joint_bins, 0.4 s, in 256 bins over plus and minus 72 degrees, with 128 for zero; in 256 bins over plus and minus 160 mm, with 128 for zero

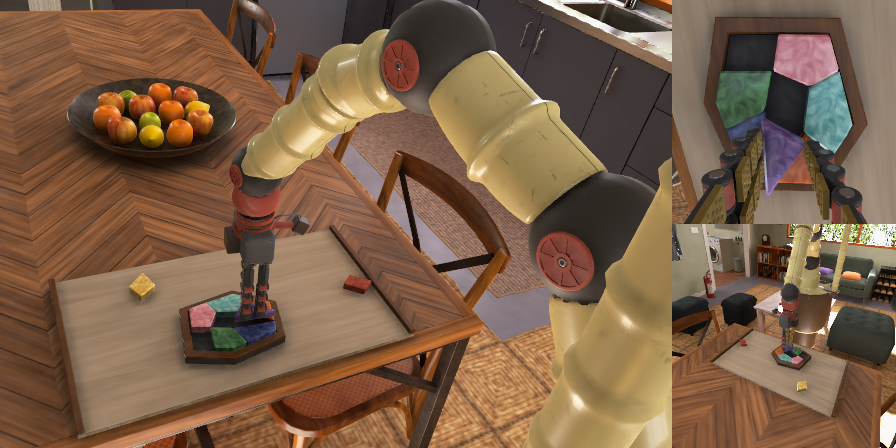R joints -23 32 27 80 0 40 -72, 617 244 81, 0 0 -100, 100 7 0, 36. Torso joints 229. Camera -160 404 842, 76 -29 -58, -27 -95 13

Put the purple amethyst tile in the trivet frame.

128 129 128 128 128 127 128 59 128
